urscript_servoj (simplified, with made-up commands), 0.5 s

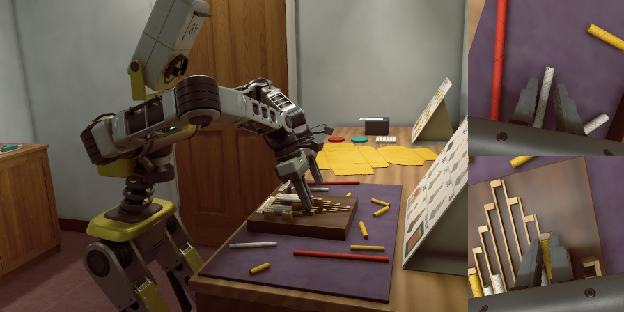R joints 111 9 -114 96 -91 66 85, 470 16 73, 34 2 -94, 5 -100 0, 11. L joints 114 69 -122 123 -107 69 68, 425 300 48, 34 7 -94, 18 -98 0, 21. Torso joints 363. Base. Camera 774 -1024 457, -42 88 -23, 90 42 -6
right: servoj([1.9409, 0.1556, -1.9816, 1.6811, -1.5953, 1.1470, 1.4769])
right: rq_move(228)
left: servoj([1.9937, 1.2075, -2.1380, 2.1553, -1.8717, 1.2035, 1.1833])
left: rq_move(205)
set_torso([0.363])
set_base([0.000, 0.000, 0.0000])

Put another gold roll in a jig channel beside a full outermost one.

right: servoj([1.9608, 0.1503, -2.0208, 1.7671, -1.7280, 1.1147, 1.6181])
right: rq_move(233)
left: servoj([1.9992, 1.1860, -2.1556, 2.1327, -1.8671, 1.1852, 1.1834])
set_base([0.000, 0.000, -0.0002])
